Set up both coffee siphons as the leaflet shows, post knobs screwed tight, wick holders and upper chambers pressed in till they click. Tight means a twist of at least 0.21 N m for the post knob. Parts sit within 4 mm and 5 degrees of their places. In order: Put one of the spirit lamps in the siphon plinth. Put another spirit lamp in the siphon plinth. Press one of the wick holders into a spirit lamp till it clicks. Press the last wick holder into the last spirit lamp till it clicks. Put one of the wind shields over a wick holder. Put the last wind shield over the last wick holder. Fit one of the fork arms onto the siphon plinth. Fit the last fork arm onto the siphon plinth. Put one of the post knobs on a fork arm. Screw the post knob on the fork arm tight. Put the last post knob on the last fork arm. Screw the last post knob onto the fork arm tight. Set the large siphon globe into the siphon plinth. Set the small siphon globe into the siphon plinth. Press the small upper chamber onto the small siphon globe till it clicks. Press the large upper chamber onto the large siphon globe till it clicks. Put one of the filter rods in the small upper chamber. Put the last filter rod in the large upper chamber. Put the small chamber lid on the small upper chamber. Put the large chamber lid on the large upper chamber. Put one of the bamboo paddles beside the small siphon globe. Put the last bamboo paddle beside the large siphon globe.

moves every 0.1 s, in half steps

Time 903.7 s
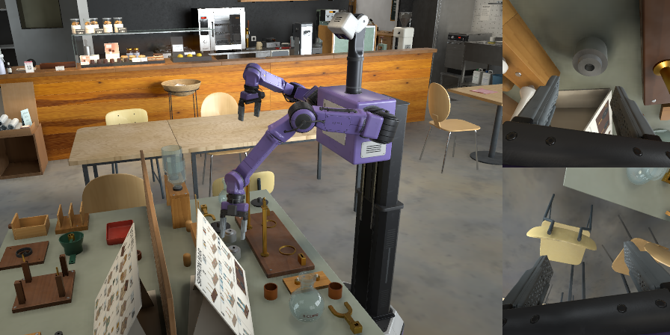C521 R495638764489599511429500429094e554618813 L481712607491592462597500477068e544602624

L503552497499500499500
L503574497
L501578499
L500570500
L500558500
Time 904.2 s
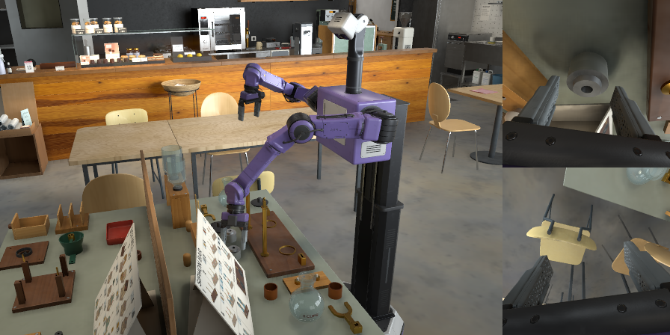C521 R495638764489599511429500429094e554618813 L481724607492592462597499478068e543613624

L501536499
L501520499
hold
hold
L500500500
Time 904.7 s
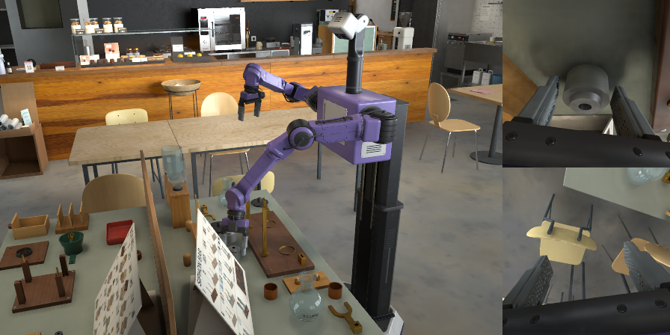C521 R495638764489599511429500429094e554618813 L481729607491592462597500478068e543618625

hold
L500500500500500500460
L500500500500500500460
L500500500500500500460
L500500500500500500490
L500500500500500500490
L500500500500500500490
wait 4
L501480501
